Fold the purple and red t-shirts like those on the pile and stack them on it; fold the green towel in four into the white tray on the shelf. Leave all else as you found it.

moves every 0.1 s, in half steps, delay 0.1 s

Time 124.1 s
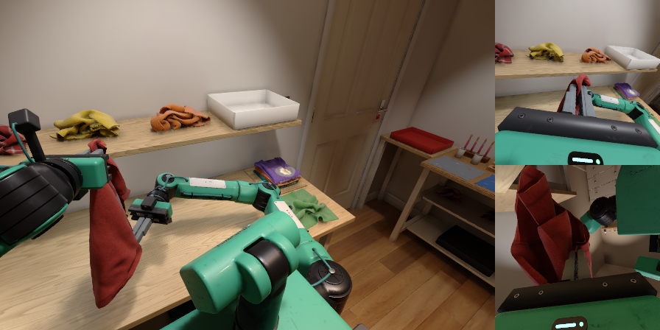C530 R436630365487511401599500487003e530647441 L429564360484521597599500516007e377596254

R530486518511518497500 L503500495498488477500
R534486521514520495500 L501502496496486474500
R534480521514522495500 L499498496497486472500
R535482517514522495500 L500502492497486472500e499488512
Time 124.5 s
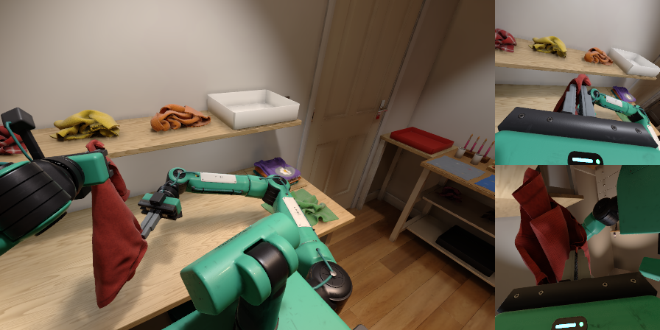C530 R442627369474520405596498473003e545638445 L428564360480526595596484525007e379594255

R535480517514522495500 L500502492499486473500e493494519
R534476519514522493500 L498504493499486473500
R536478520514522493500 L498506493497486472500
R537474518514522495500 L498504491497486472500
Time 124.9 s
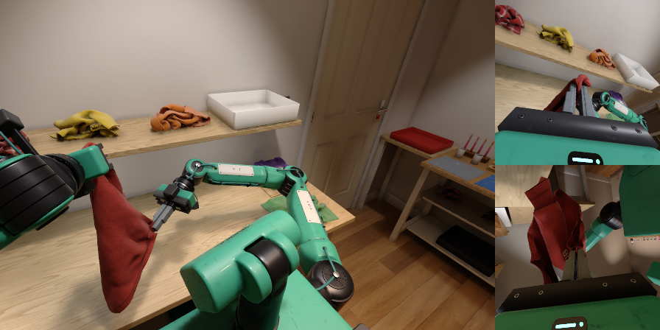C530 R448624372462528412591498460003e555630445 L428565358477531592589467533007e378593258

R539472516514522495500 L499504489497486472500
R541468517514522493500 L497506487497486472500
R543466517514522493500 L497506487497486472500
R542464515514522493500 L495506486497486472500
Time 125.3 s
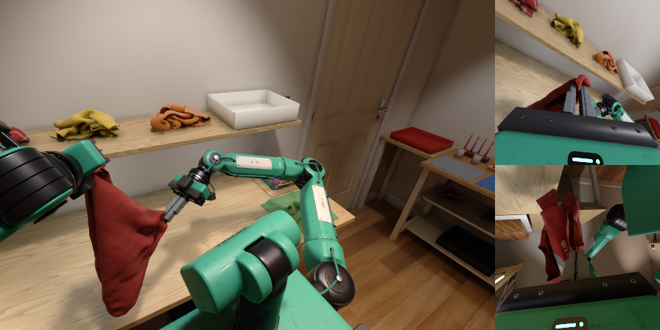C530 R455618376450538422584498445003e570619443 L427566356475538589577451542007e379592258

R540464514514522495500 L495508488497486472500
R538462514514522495500 L495510486497486472500
R534460511514522493500e553450468 L495510486497486472500
R531458510514522493500e546448464 L495508486497486472500
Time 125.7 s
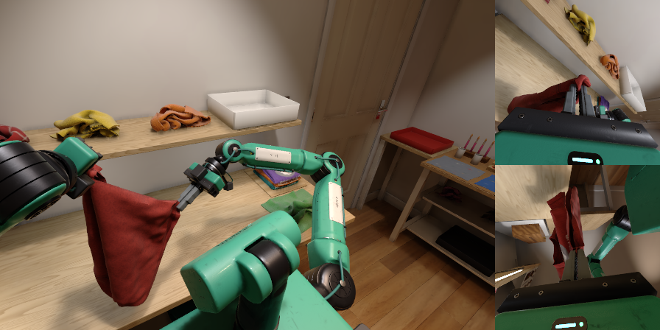C530 R464611379440547436574501432003e583610438 L426568354475545586561438550007e379592257

R527456507514522495500e540452465 L495506486497486472500
R527456509514522495500e536456466 L495506486497486472500
R525454508514522493500 L495508488499486473500
R523452508514522493500 L495510486499486473500
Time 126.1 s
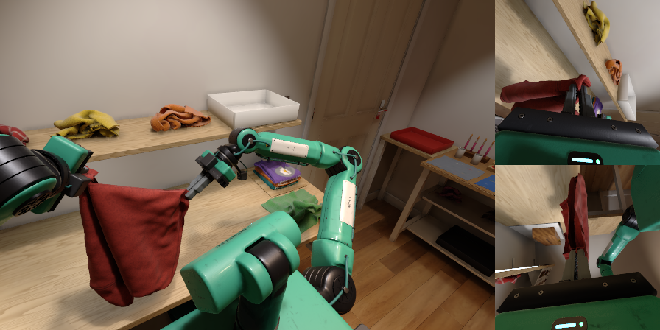C530 R470602381433556451562505422003e592599431 L424570352476552582542429557007e379592256

R521450505514522493500 L495508486497486472500
R519450505514522495500 L495508486496488474500
R516454504512520495500 L497506489498488477500
R512460503511516497500 L498506491497490481500
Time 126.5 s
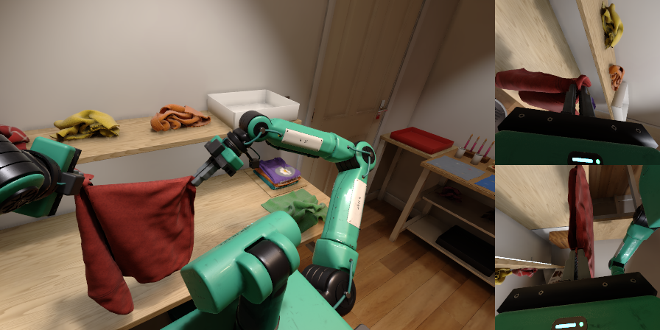C530 R474592383429563467549511414003e597590423 L423572349479557579522424561007e378594255

R506476500507510498500 L499502496499494487500
hold
hold
hold
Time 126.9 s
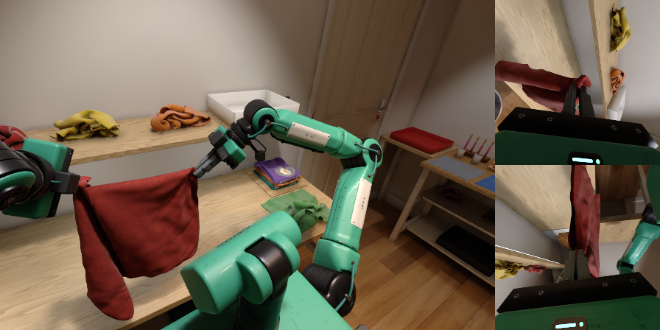C530 R475587383428566476542514411003e597586419 L422573348481560578511423562007e378594255

hold
hold
R503498497 L503498497
hold
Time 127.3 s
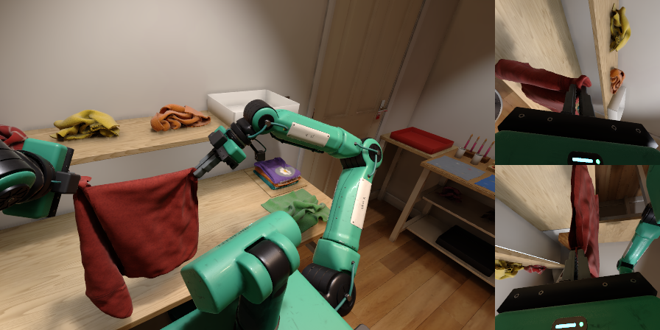C530 R475587383428566476542514411003e597586419 L422573348481560578512423562007e378594255

hold
hold
hold
hold
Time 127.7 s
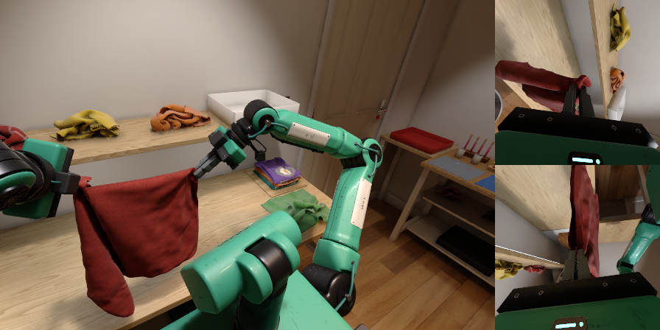C530 R475587383428566476543514411003e597586419 L423573348481560578512423562007e378594255

hold
hold
hold
hold
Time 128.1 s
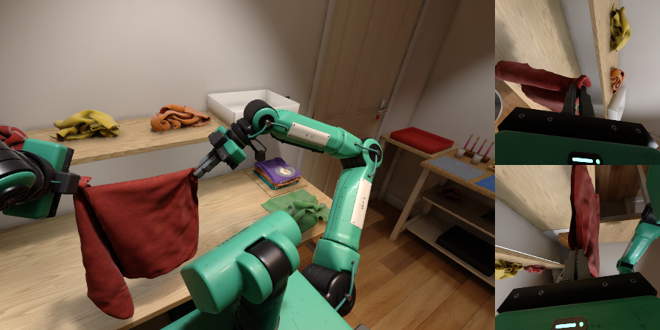C530 R475587383428566476543514411003e597586419 L423573348481560578512423562007e378594255

hold
hold
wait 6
R503524505502502499500e509502498 L503524505e498506493
R505550512507504498500e515508500 L503550511e492516492
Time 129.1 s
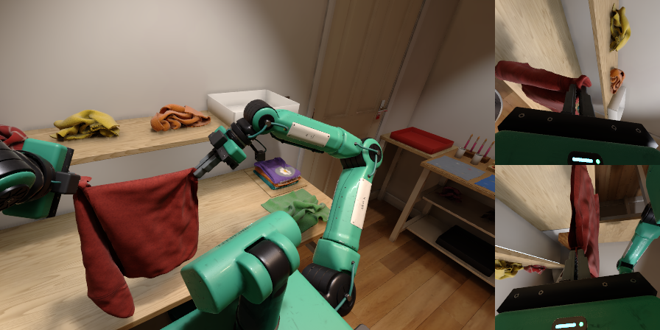C530 R475587383428566476542514411003e598586419 L423574348481560578512423562007e378595254

R507568520509506496500e520516503 L505568520e486524497
R510576527511506497500e519520505 L507576529e486522505
R513576536513508497500 L511578538498500500500e488514514
R518572544513508497500 L513572545
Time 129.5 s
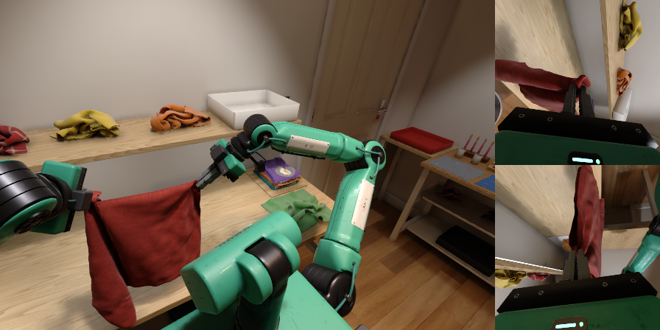C530 R476600387429568483540518410003e601589420 L423587353481560578512423562007e376598254

R523564549513508497500 L517566554496500499500
R523558555513508497500 L520560561
R524554558513510497500 L521556565496498499500
R524552558513510497500 L518554567
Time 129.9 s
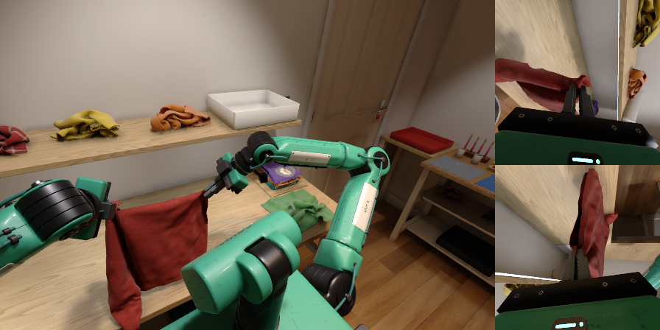C530 R480614398430571493535526410003e607595421 L426601364481562576512424564007e374598261

R523552557515508498500e525526500 L516554566498498500500e504482559
R520552559515506498500e523524500 L514554566498498500500
R516550558515506498500 L512554565498498500500
R515548562515508498500 L510554566498498500500
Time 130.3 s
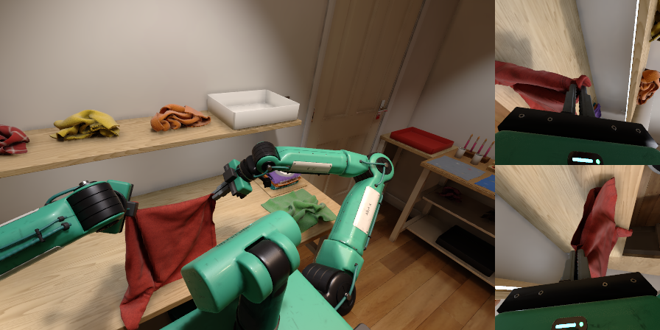C530 R484625410431572505530535411003e613601421 L429613379480563575510425566007e375594274

R513548561515508498500 L507554568498496500500
R511548561515508498500 L507552568498496500500
R509548560513508497500 L506552567
R509546560513508497500 L504552567498498500500e510504566
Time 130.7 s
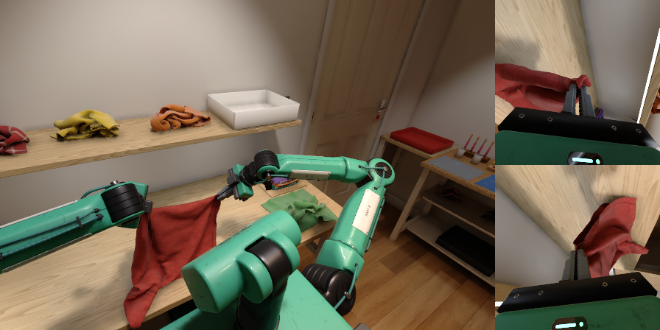C530 R487636424433572516526543414003e616607423 L431625393479565573509427568007e376593289

R508546560513506497500 L502552566499496498500
R505546561511504497500e500516508 L502552566499496498500
R503546563511504499500e496516509 L500554566
R501546560511504499500e493516511 L497554567499498498500
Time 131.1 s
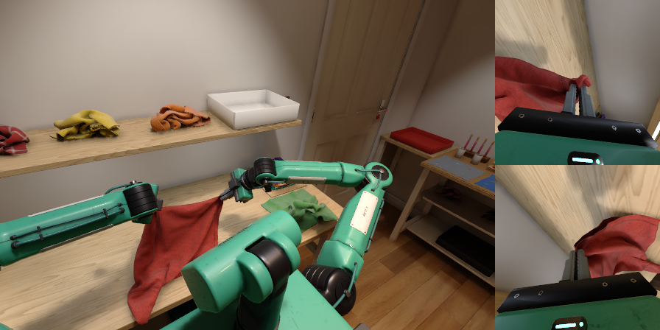C530 R488646437435572525523550416003e617611424 L431636408478566571507428569007e379595303

R499544560511506499500e491514512 L495552567499496496500
R499544562509506498500e486510513 L493552566
R494542563509504498500 L491552568499498498500
R494542563509504496500 L489552567499498498500
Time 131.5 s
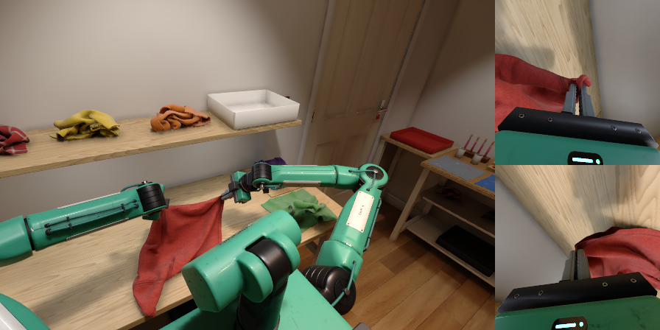C530 R488656451437571532521555419003e615614427 L430648423478568570504429570007e381600316

R492542562507504496500 L489552567499496496500e515534555
R491542562506502493500 L487552567497496495500e517532554
R488540563504500493500 L485550566497496497500e519534554
R486540563504500491500e463520526 L483548568497496497500e518538552
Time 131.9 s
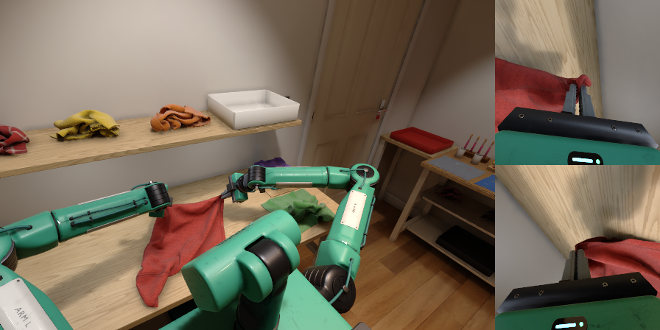C530 R486666464440571536522558422003e611616430 L428660438478570568501430572007e384607328

R484538564504502491500 L481548567497496495500e520540551
R482534563504502493500 L478546569495496495500e524540552
R475528564502500492500 L473542567495496497500e526538550
R473526565501500490500 L470538569495496497500
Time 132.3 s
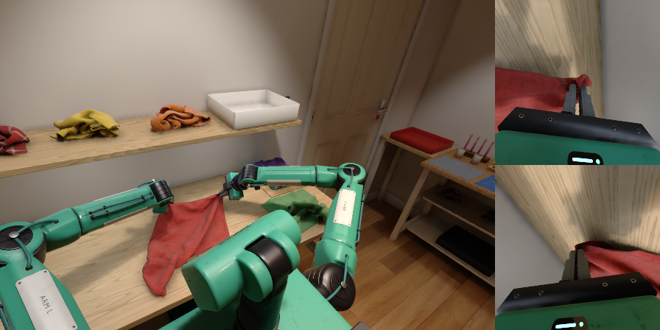C530 R483674479445574538525558423003e602618435 L424670453478573565497433574007e389614339

R469522566501500490500 L468536570494496499500
R467518564501500490500 L466532570494494499500
R469512558499500489500 L468524562494494499500e540540547
R472506546500500492500 L471518548494496499500e537532540
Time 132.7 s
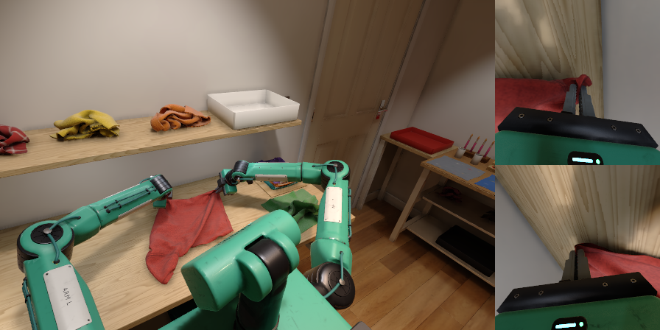C530 R477680493450578538529556422003e590619440 L417679468477576560493437577007e395623350

R483500525 L483508527e525518525
R494498507500500498500 L494500507
R500496498
hold
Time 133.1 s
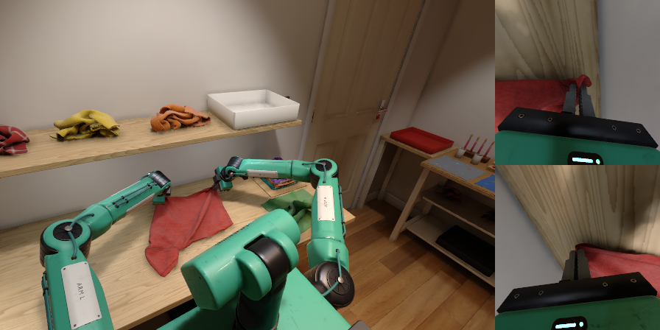C530 R473681500453580537532554422003e582619442 L413682475476578557492439579007e400626355

hold
hold
L497498497
R499496498
L497498497
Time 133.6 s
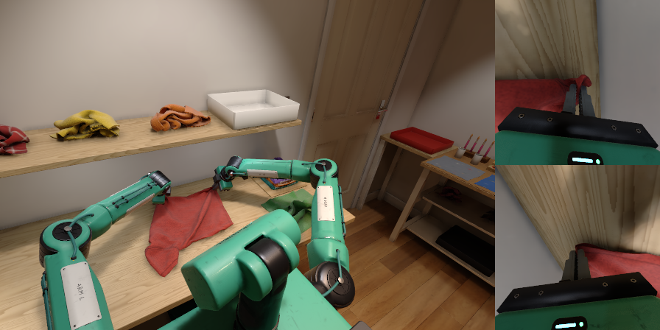C530 R473681500454581537532554422003e582619442 L413682475476578558492439579007e400626354

hold
hold
hold
R493508494 L497506497
R489518493500500500519 L493514494500500500521
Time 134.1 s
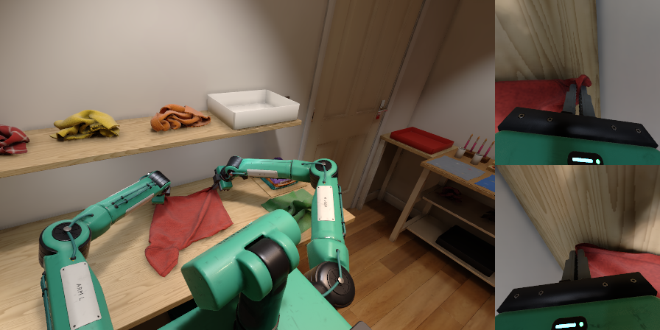C530 R472681500454581537532554422003e582619442 L413682475476578558492439579007e400627354

R488518491 L489514493
R492508492 L491506494
R496498493 L496500493
R499494496 L498496493
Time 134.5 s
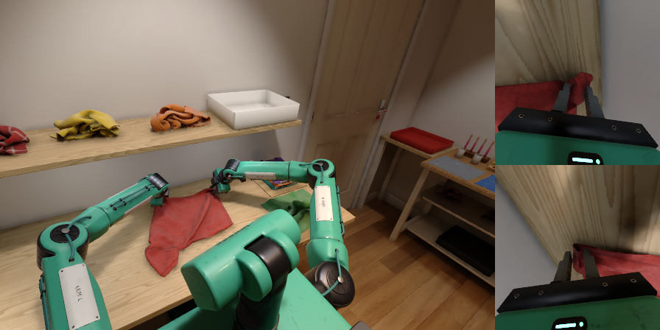C530 R470684498454581537532554422022e580620442 L411684474476578558492439579028e399628354

R501482494 L498486491
R502470490 L499474489
R502466486501494496500 L498466483497508503500
R496472483499486489503 L495466480494518507503
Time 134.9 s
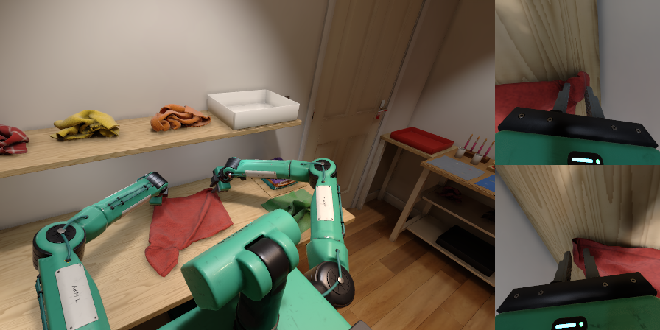C530 R471681497454581537532554422022e581619442 L411681473476578558492439579028e397627353

R491476477496478484500 L492466475492526508500
R487476472496474483500 L488466468490528508500e479484476
R484480467496474483500 L485470463489530510500e478484474
R480486466496474483500 L484478459489532510500e474490471
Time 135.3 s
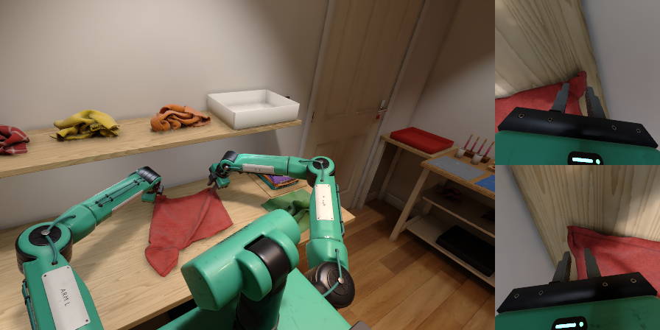C530 R469676492458586528550548428025e579617442 L409674467482581556511445583031e393623348

R476494463498472483500 L479488453490532508500
R469498459500470484503 L474492448490532508503
R462500453501472482500e442488500 L470496441490532508500
R454500447501472482500 L464496437490532506500
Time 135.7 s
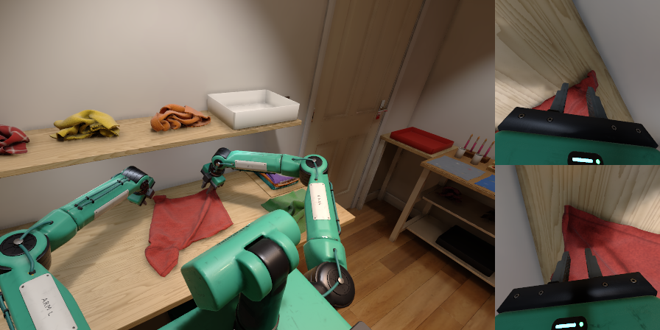C530 R463675485464591519569540439028e572616442 L404672458489584553534453581034e386621340

R446498443501472482500 L461498432490530506500
R444498443501472482500 L460498432490532506500
R443500440503470482500 L461498432488532505500e467508450
R443500440502470484503 L461498434488532505503e473504454
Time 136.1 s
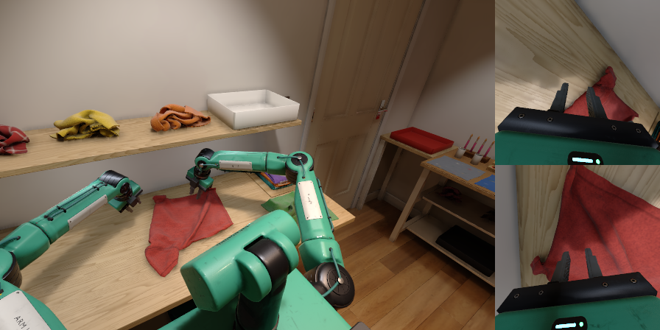C530 R452676473474596513585529455028e558613441 L396672444497587549554460574034e377623328

R444500443502472484500 L464498439490532506500
R446500445502472484500 L465498444492532506500
R446500445502470484500 L467498450495534505500
R446500445503470486500e421500478 L470496455497534505500
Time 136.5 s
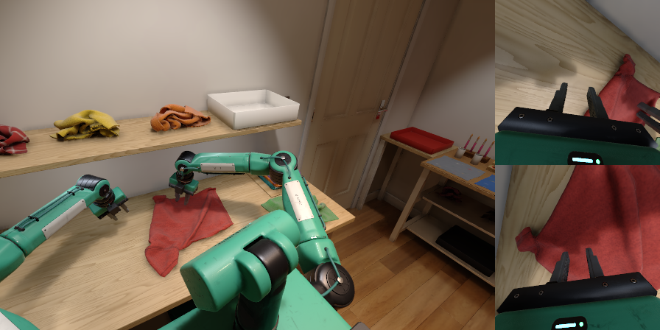C530 R440676461483598509595519475031e543612439 L388672432504590543572467562037e371624318

R445502447503470486500e422502474 L472498456497534505500
R445502447503470486500e419506471 L474498456497534503503
R445504447504470484500 L474500458497534503500
R445504447503470486500 L473500462497532503500
